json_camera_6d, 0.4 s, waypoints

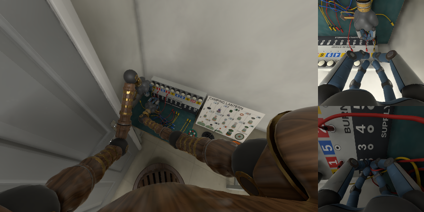R -24 -69 1134, 43 -66 62, -67 22 71, 4, tips 0 -13 179, 9 0 172, 0 11 178, -11 0 173. L -101 -130 885, 22 14 97, -91 40 15, 19, tips 0 19 179, 19 0 178, 0 -19 179, -19 0 178. Base. Head -10 54. Camera 945, 0 -58 -81
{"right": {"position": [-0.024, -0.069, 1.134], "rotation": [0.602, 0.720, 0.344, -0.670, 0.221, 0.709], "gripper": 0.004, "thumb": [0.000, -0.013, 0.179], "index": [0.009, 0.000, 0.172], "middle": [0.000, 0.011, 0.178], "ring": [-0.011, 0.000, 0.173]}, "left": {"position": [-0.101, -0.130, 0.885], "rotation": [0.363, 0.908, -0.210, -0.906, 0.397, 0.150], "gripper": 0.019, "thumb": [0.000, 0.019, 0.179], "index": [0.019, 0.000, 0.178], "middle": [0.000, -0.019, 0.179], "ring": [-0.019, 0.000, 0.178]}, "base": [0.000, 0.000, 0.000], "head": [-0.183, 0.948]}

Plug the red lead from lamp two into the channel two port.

{"right": {"position": [-0.016, -0.080, 1.141], "rotation": [0.599, 0.722, 0.345, -0.672, 0.219, 0.708], "gripper": 0.000, "thumb": [0.000, 0.016, 0.157], "index": [-0.017, 0.000, 0.151], "middle": [0.000, -0.028, 0.145], "ring": [0.016, 0.000, 0.151]}, "left": {"position": [-0.100, -0.130, 0.886], "rotation": [0.363, 0.908, -0.212, -0.906, 0.397, 0.149], "gripper": 0.018, "thumb": [0.000, 0.018, 0.179], "index": [0.019, 0.000, 0.179], "middle": [0.000, -0.019, 0.178], "ring": [-0.020, 0.000, 0.178]}, "base": [0.000, 0.000, 0.000], "head": [-0.182, 0.947]}
